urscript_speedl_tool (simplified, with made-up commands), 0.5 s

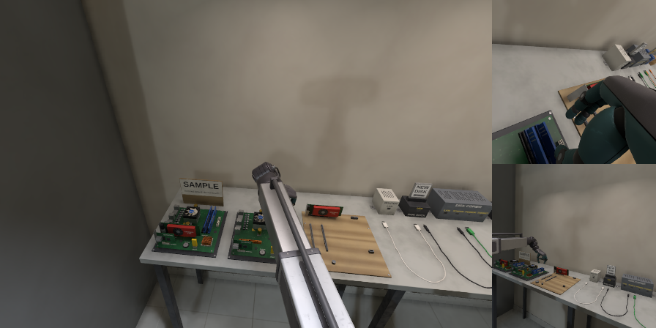R 158 678 772, -1 100 -2, 90 2 43, 37, tips 15 20 122, 24 72 123, 7 72 123, -9 32 78, -18 33 70. Base. Camera 782, 0 52 85, 100 0 0

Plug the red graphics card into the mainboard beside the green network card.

speedl(in_tool([-0.055, 0.209, -0.007, -0.01, 0.01, -1.26]), a=5)
rq_move(181)
set_thumb([0.000, 0.008, -0.001])
set_index([0.000, -0.005, 0.000])
set_middle([-0.001, -0.004, -0.001])
set_ring([0.001, 0.000, 0.000])
set_little([-0.001, 0.000, 0.002])
set_base([0.000, 0.000, 0.000])
